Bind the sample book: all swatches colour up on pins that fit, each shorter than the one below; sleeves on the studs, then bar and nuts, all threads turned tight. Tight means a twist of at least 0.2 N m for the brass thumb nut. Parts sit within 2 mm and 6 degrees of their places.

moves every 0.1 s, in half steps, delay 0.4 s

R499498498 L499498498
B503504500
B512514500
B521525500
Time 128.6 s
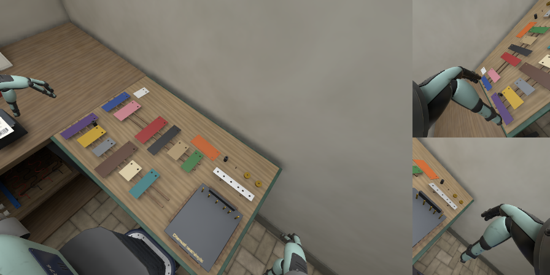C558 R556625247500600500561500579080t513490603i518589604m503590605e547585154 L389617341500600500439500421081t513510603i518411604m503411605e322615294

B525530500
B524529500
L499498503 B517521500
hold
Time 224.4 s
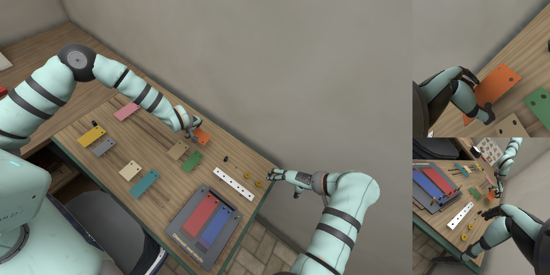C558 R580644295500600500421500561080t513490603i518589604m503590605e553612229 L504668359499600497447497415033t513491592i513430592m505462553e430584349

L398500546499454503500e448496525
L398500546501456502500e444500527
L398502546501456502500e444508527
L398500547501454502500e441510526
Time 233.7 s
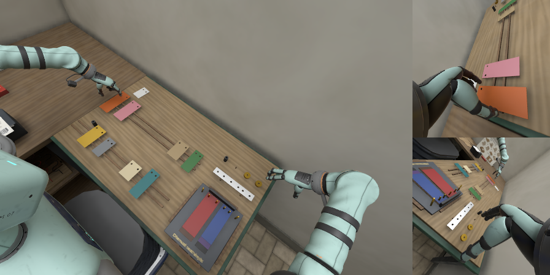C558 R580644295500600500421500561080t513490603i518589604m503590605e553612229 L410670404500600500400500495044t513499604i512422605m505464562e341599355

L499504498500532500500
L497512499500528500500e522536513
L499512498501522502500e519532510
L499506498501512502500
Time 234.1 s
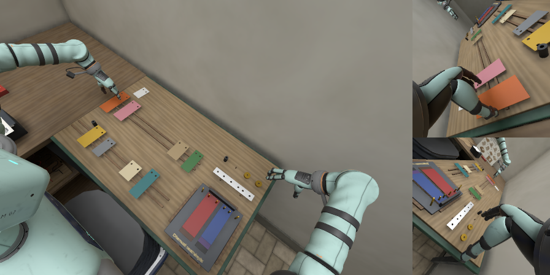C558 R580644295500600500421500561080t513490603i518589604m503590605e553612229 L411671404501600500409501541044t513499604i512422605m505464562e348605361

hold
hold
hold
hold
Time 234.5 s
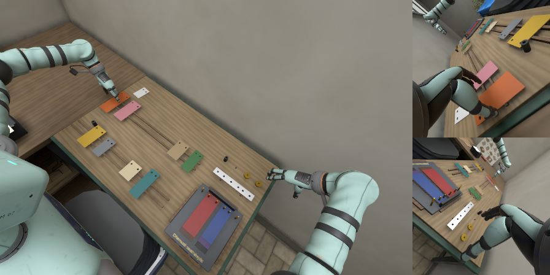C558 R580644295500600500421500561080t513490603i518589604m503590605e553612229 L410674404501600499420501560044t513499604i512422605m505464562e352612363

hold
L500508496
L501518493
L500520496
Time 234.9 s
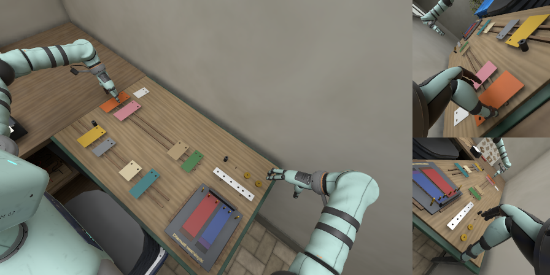C558 R580644295500600500421500561080t513490603i518589604m503590605e553612229 L410674404501600500421501561044t513499604i512422605m505464562e352612363

L499520496e505526502
L499518498e505528502
L499516498e504522500
L499508496e506516504
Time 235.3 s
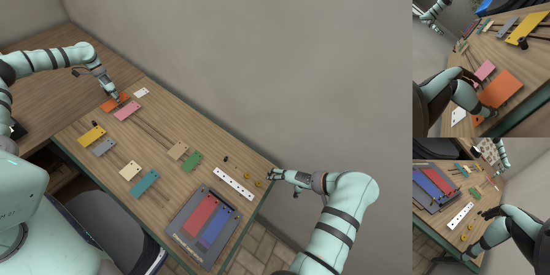C558 R580644295500600500421500561080t513490603i518589604m503590605e553612229 L411677403501600499421501561044t513499604i512422605m505464562e352613363

L499500498500500500500e504512500
Le504512500
Lt500497500i500503500
Lt500492500i500508500
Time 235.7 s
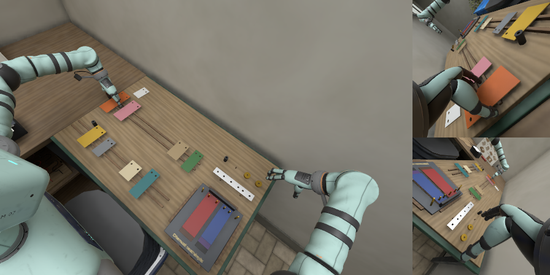C558 R580644295500600500421500561080t513490603i518589604m503590605e553612229 L411681403501600499421501561044t513499604i512422605m505464562e353618363

Lt500488500i500512500e502512499
Lt500493500i500507500
Lt500497500m500500499
Lt501491500i501509500m500500497
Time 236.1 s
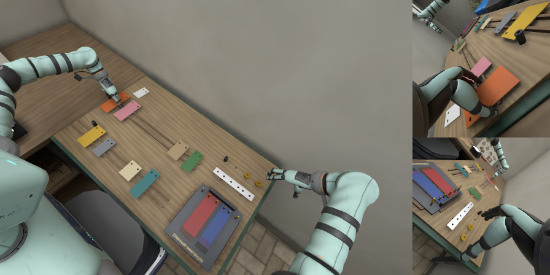C558 R580644295500600500421500561080t513490603i518589604m503590605e553612229 L411681403501600499421501561042t513498604i512423605m505464562e353619363

Lt501486499i501514499
L499496498m500500497
L499490498t501484498i502516498m500500497
L499482498
L499468496m500500497
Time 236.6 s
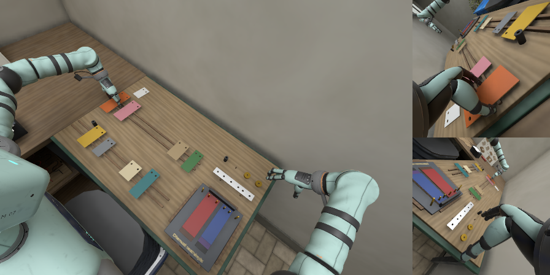C558 R580644295500600500421500561080t513490603i518589604m503590605e553612229 L411681403501600499421501561035t512493605i512428605m505464562e352620363

L501456493
L513444480
L530440462m500500498
L550456441
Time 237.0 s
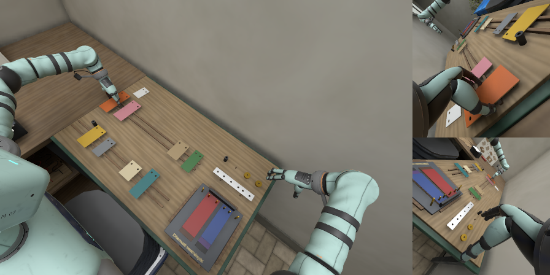C558 R580644295500600500421500561080t513490603i518589604m503590605e553612229 L411680403501600499421501561034t513493604i513430605m505463558e352620363

L563476427
L567488421m500499498
L568492418e516498508
L570492418
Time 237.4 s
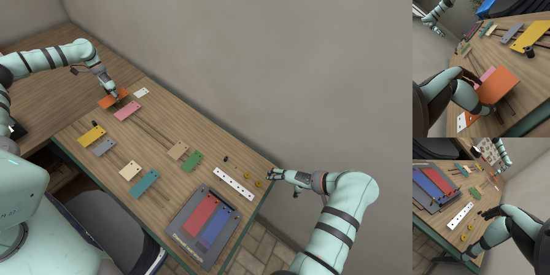C558 R580644295500600500421500561080t513490603i518589604m503590605e553612229 L414669399501600500421501561034t513493604i513430605m505463556e350614362

L570492416
L568492417
L568492418
L568494418
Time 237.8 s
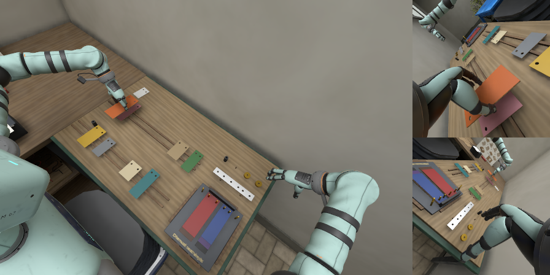C558 R580644295500600500421500561080t513490603i518589604m503590605e553612229 L429666383500600500421500561034t513493604i513430605m505463553e350612362

L568494418
L568492418e563508518
L568492418e571506516
L568492418e574510513
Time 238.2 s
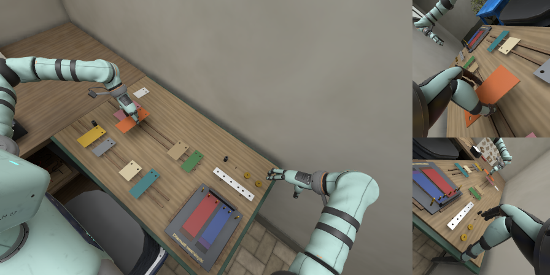C558 R580644295500600500421500561080t513490603i518589604m503590605e553612229 L444665365500600500421500561034t513493604i513430605m505462553e357614365

L568494418e584510509
L568492418t502484499i500515499
L568492418
L567492419499500498500
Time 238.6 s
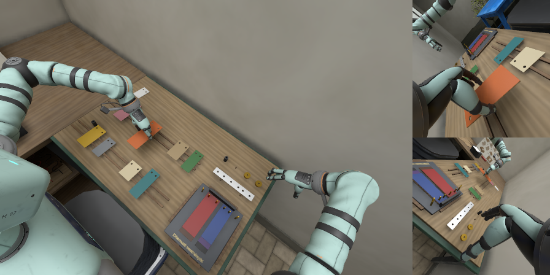C558 R580644295500600500421500561080t513490603i518589604m503590605e553612229 L460664348500600500421500561034t513493604i513430605m505462553e370616369

L567492419
L568494418
L568494418
L567492419
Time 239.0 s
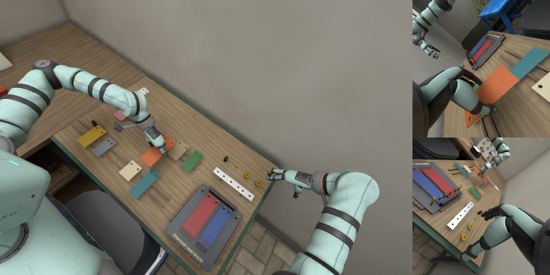C558 R580644295500600500421500561080t513490603i518589604m503590605e553612229 L475663330500600499421500561034t513492604i513429605m505462553e389617370

L567492419
L567492419
L567492421
L567494421
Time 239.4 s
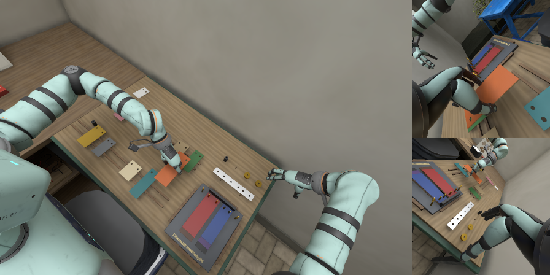C558 R580644295500600500421500561080t513490603i518589604m503590605e553612229 L491662312500600499421501561034t514492605i512429605m505462553e411616366

L564496424t500485498i502516498
L552504436
L537516453
L519526477
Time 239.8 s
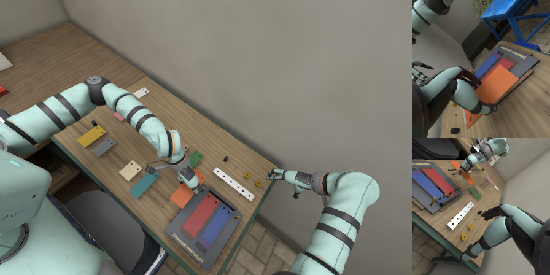C558 R580644295500600500421500561080t513490603i518589604m503590605e553612229 L506661294500600499421500561034t514492605i512429605m505462553e431615355

L504534494
L498534501t500483499
L498528501
L497514499
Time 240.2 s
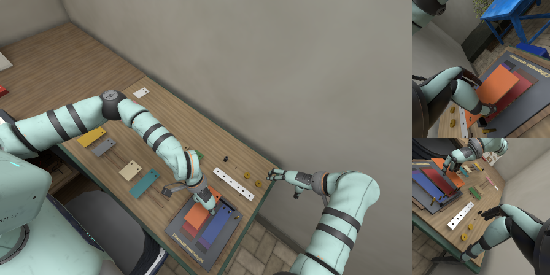C558 R580644295500600500421500561080t513490603i518589604m503590605e553612229 L518663280500600499421500561034t514493604i513430605m505462553e443616342

hold
hold
hold
hold
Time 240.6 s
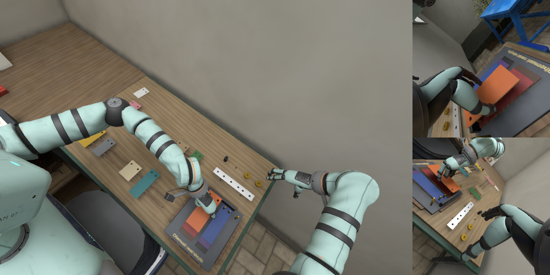C558 R580644295500600500421500561080t513490603i518589604m503590605e553612229 L519670280501600499421501561034t513493604i513430605m505462553e444621341

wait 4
L496496501
hold
hold
hold
L496500500
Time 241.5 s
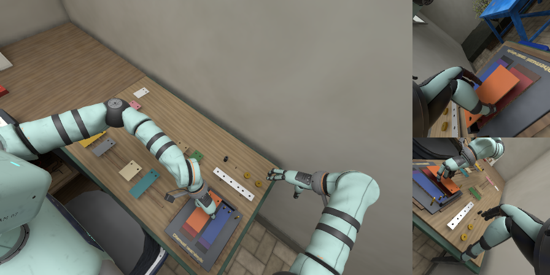C558 R580644295500600500421500561080t513490603i518589604m503590605e553612229 L519671280501600499421501561034t513493605i513430605m505462553e444621341

L496502500503500501500
hold
L496500500
L496504500
L498504501
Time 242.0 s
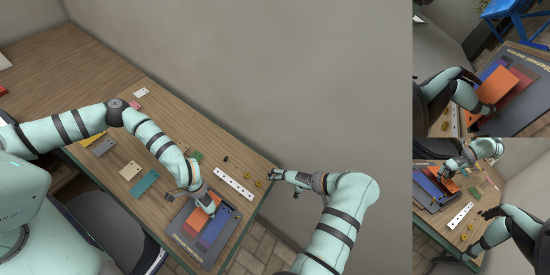C558 R580644295500600500421500561080t513490603i518589604m503590605e553612229 L519671280501600499421501561034t513493605i513430605m505462553e444622341

L497504499
L497504499
hold
hold
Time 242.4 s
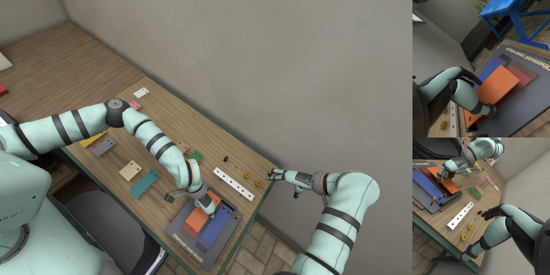C558 R580644295500600500421500561080t513490603i518589604m503590605e553612229 L519672280500600500421500561034t513493605i513430605m505462553e444622341

hold
hold
hold
L496506500
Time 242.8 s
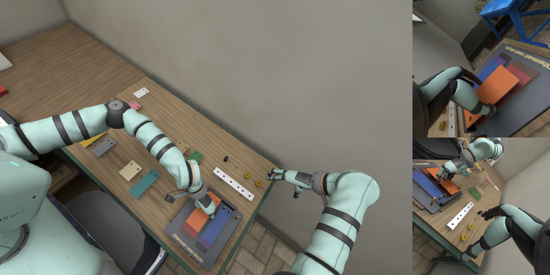C558 R580644295500600500421500561080t513490603i518589604m503590605e553612229 L519674280500600500421500561034t513493605i513430605m505462553e444623341

L497514499
L497514499
L498512501499498498500t500488499i501511499
L498508501t500496500i500504500
L497500499500500500500t500501500i500499500
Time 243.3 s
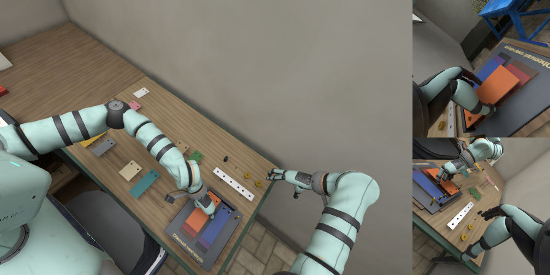C558 R580644295500600500421500561080t513490603i518589604m503590605e553612229 L519675280500600500421500561034t513493605i513430605m505462553e444623341

Lt500502500i500499500
Lt500502500i500498500
Lt500502500i500498500
Lt500503500i500497500
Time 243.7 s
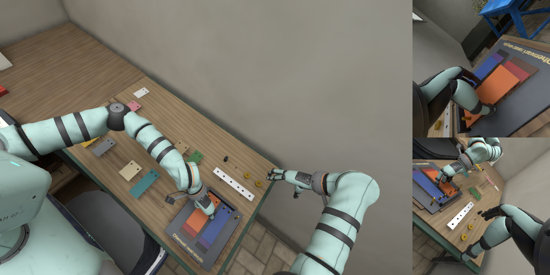C558 R580644295500600500421500561080t513490603i518589604m503590605e553612229 L519678280501600500420501561035t513493605i513429605m505462553e444626340

Lt500502500i500497500m500501502
Lt500501500m500500505
L496494500i500499500m500500505
L496484500m500500505
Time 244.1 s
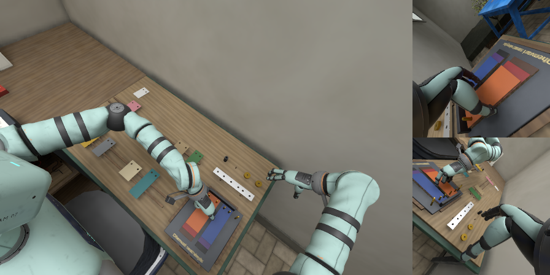C558 R580644295500600500421500561080t513490603i518589604m503590605e553612229 L519678280500600500421500561040t513496605i513426605m505462553e444625340

L496470500m500501504
L490456502m500501504
L481452507
L454466519
L424484531t500498500i500503500
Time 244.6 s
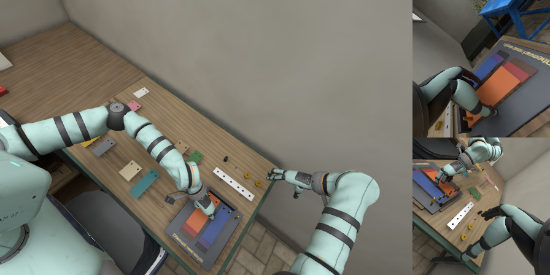C558 R580644295500600500421500561080t513490603i518589604m503590605e553612229 L519676280500600500421500561041t513497605i513424605m505463558e444625340

L410498539t500499500
L406502540t500494500i500507500m500500499
L405504538498502501500t500497500i500502500m500500501
L405504538t500495500i500506500m500499500
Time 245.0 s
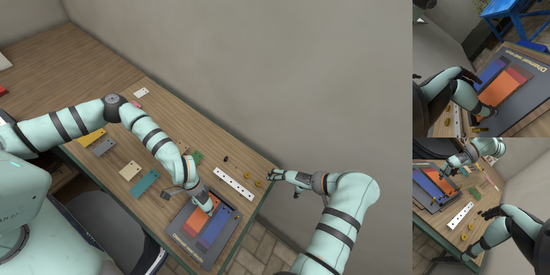C558 R580644295500600500421500561080t513490603i518589604m503590605e553612229 L514668282501600500420501561041t513497605i513424605m505464562e441619345

L408504539t500499500i500498500m500500501
L406506540t500501500i500498500
L407506537t500501500
L411504536t500501500
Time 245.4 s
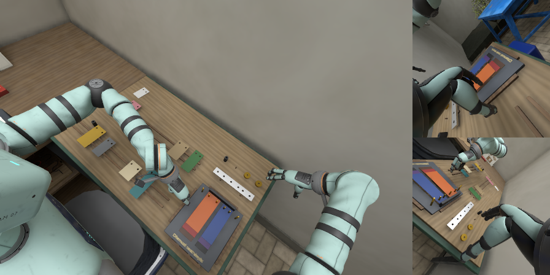C558 R580644295500600500421500561080t513490603i518589604m503590605e553612229 L494668291502600499421502561035t513494605i513430605m505464561e425619358

L424506531
L443508523
L465514514
L483520505
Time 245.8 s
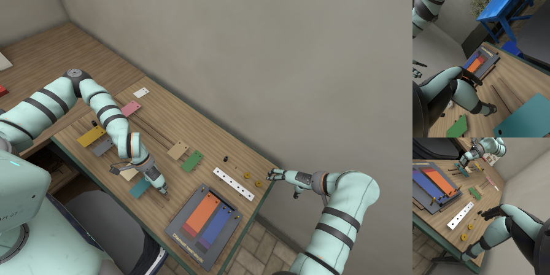C558 R580644295500600500421500561080t513490603i518589604m503590605e553612229 L475670299502600499421502561035t513493605i513428605m505464562e406619367

L492514501
hold
hold
hold
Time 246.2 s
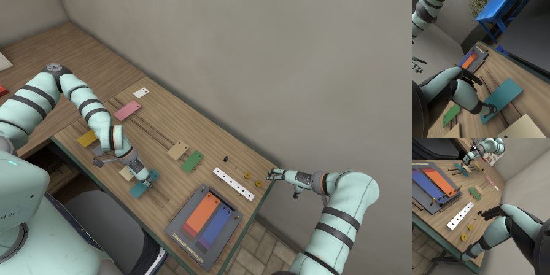C558 R580644295500600500421500561080t513490603i518589604m503590605e553612229 L462672305502600499421502561035t513493605i513428605m505464562e391619370

hold
L499508498
L499518498
L499522498
L497522499
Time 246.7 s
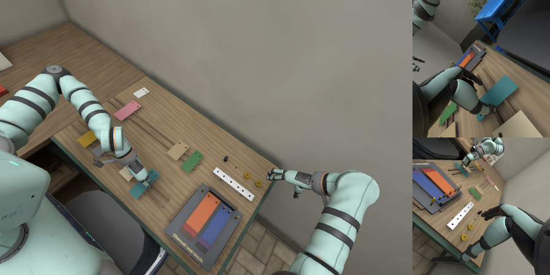C558 R580644295500600500421500561080t513490603i518589604m503590605e553612229 L462674305501600499421501561035t513493605i513428605m505464562e390621370

L497520499
L497516499
L497508499
hold
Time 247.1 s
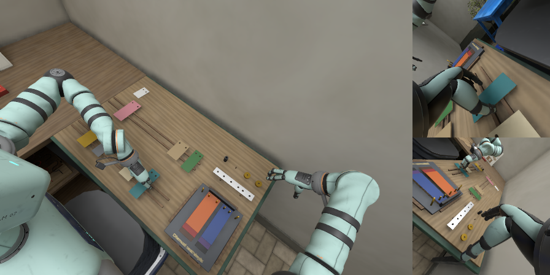C558 R580644295500600500421500561080t513490603i518589604m503590605e553612229 L462678305501600499421501561035t513493605i513428605m505464562e391624369

hold
Lt500498500i500503500
Lt500492500i500509500
Lt500489500i500512500
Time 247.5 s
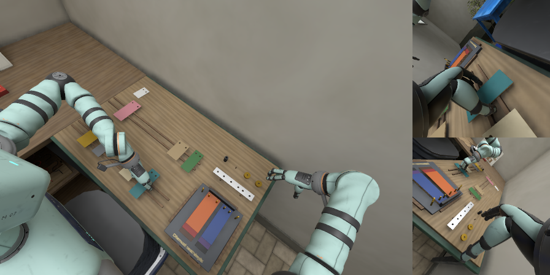C558 R580644295500600500421500561080t513490603i518589604m503590605e553612229 L462682305501600499421501561035t513493605i513428605m505464562e390627369

Lt500489500i500511500
Lt500498500i500502500
Lt500493499i501508499m500500498
Lt501487497i502513497m500500497
Li502514497
L497490499t501483497i501516497m500500497
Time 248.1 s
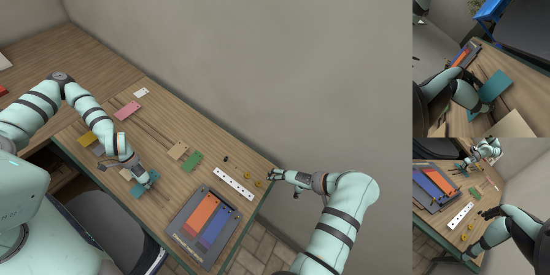C558 R580644295500600500421500561080t513490603i518589604m503590605e553612229 L462681305501600499421501561026t513488605i512435606m505464562e390627369

L497482499m500500497
L497470499
L501458497i502516497m500500497
L516446491
L536440481
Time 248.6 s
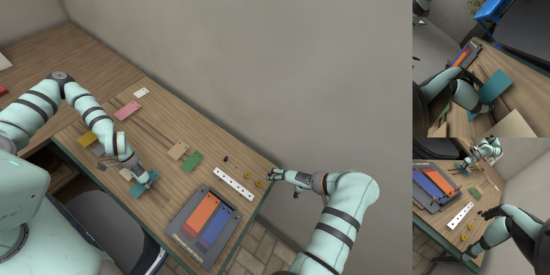C558 R580644295500600500421500561080t513490603i518589604m503590605e553612229 L462680305501600499421501561025t513487604i513436605m505464559e390626369

L561452469m500500498
L580470459
L588482456
L590488455m500499498
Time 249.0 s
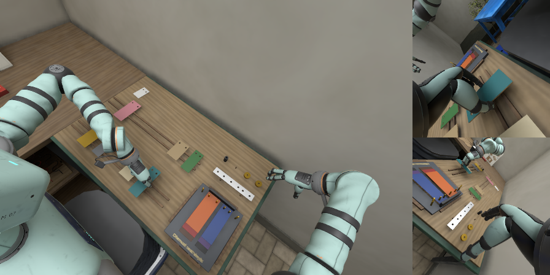C558 R580644295500600500421500561080t513490603i518589604m503590605e553612229 L465671304501600499421501561025t513487604i513436605m506464556e393620370

L590488455
L590488457
L590488457
L590488455
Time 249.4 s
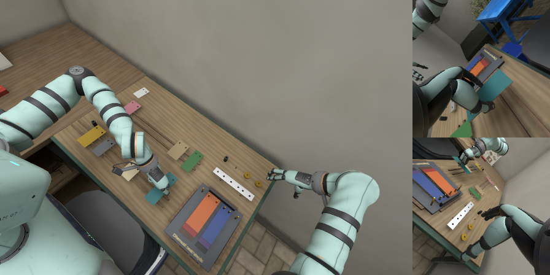C558 R580644295500600500421500561080t513490603i518589604m503590605e553612229 L483665295500600499421500561025t513487604i513436605m506464554e413615365

L590488457
L590490457
L589490458
L585490459
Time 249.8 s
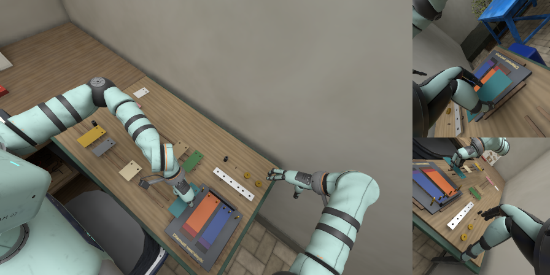C558 R580644295500600500421500561080t513490603i518589604m503590605e553612229 L503663285500600499421500561025t513487604i513436605m506463553e432614354

L568502466
L547516477e528512446
L522528489500500496500e514504471
L504532499e506500489
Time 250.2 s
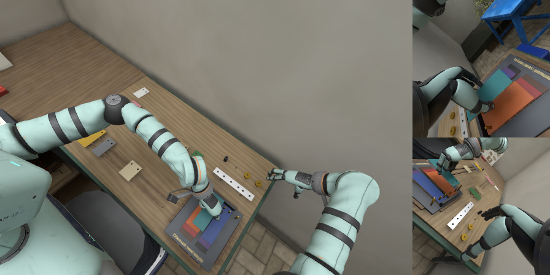C558 R580644295500600500421500561080t513490603i518589604m503590605e553612229 L524661276499600499421500561025t513487604i513436605m506463553e447614338

L499532503e502500495
L497526503e502498495
L496514500e502500495
hold
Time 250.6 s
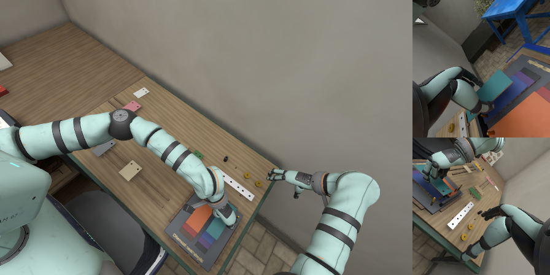C558 R580644295500600500421500561080t513490603i518589604m503590605e553612229 L533666271500600499421501562025t513487604i513436605m506463553e453615327

L497498499
hold
hold
hold
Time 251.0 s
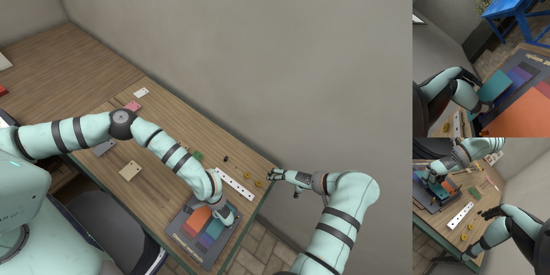C558 R580644295500600500421500561080t513490603i518589604m503590605e553612229 L533671272501600499421501561025t513487604i513436605m506463553e454614326

hold
L494498500
L492502501e500492500
L494502500e501488497
L496500501e502492495
L497502499e502500495
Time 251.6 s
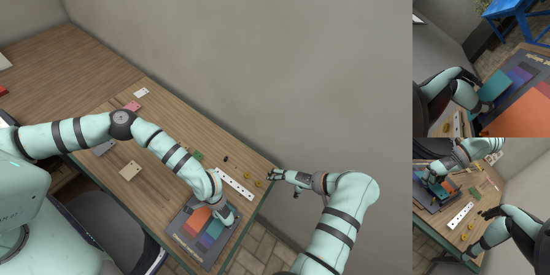C558 R580644295500600500421500561080t513490603i518589604m503590605e553612229 L533671272501600499421502561025t513487604i513436605m506463553e454614326

L497504499e502506495
L496504500e501510497
L496502500e499510498
L496500500501498497500
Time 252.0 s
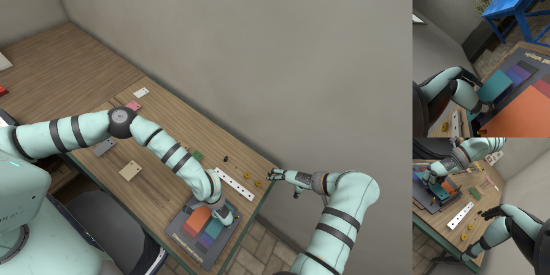C558 R580644295500600500421500561080t513490603i518589604m503590605e553612229 L532672272501600499421502561025t513487604i513436605m506463553e454612326

hold
L497496499500500500500
hold
hold
